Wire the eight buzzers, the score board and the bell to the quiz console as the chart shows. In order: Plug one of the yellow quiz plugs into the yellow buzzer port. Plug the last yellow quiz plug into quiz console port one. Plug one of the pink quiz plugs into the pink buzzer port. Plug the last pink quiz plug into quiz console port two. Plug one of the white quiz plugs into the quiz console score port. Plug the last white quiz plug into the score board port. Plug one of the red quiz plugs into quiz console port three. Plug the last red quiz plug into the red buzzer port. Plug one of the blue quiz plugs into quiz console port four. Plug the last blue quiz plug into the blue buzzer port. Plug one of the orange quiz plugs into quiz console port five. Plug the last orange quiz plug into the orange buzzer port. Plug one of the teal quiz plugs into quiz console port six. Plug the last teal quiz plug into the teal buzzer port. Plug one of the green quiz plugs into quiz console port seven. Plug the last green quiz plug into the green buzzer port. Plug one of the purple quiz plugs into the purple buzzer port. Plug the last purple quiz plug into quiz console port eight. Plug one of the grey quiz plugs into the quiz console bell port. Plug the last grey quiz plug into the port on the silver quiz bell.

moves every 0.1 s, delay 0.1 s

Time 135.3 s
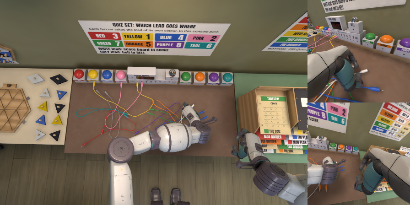C578 R600721247479598503543506590010t524537633i526580636m509554592e701669164 L570801303530590532573500432010t524463633i526420635m509446593e469717237

L503516512
L501515505
L500514502
L500513500
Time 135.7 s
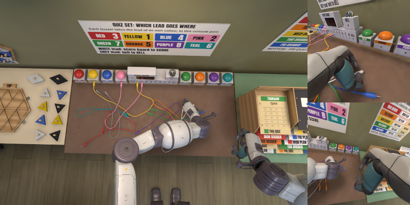C578 R600720246479598503543506590010t524537633i526580636m509554592e701669163 L570807307530590531573500432010t524463633i526420635m509446593e472721236

L500508500
hold
Lt500501501
Lt499499500i500503499m500500498
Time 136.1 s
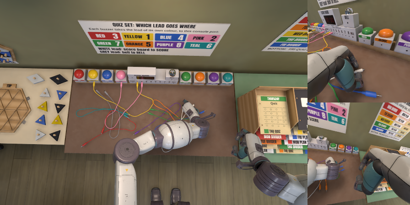C578 R600720246479598503543506590010t524537633i526580636m509554592e701669163 L571808307530590532573500432009t525463632i526420635m509446593e472722236

Lt500497499i501505498m500501496
Lt500494498i501507497
L500503501t500493498i501507498m500500496
L499502501t500494499m500500496
